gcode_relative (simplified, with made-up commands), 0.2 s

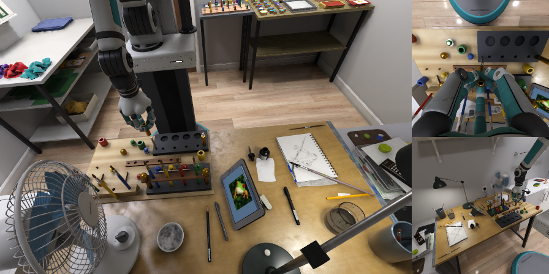R 456 8 174, 0 -1 -100, 82 58 -1, 9, tips 0 -11 146, 12 -3 146, 8 11 146, -8 11 147, -11 -4 146. Base. Camera 964 244 668, -65 -2 -76, 6 100 -7

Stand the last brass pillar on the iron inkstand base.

G91 G1 X-1.0 Y4.4 Z-7.5 A0.0 B0.0 C0.4 S0.0
M100 (middle) -1.2 0.7 -0.1
M100 (little) -0.6 1.2 0.0
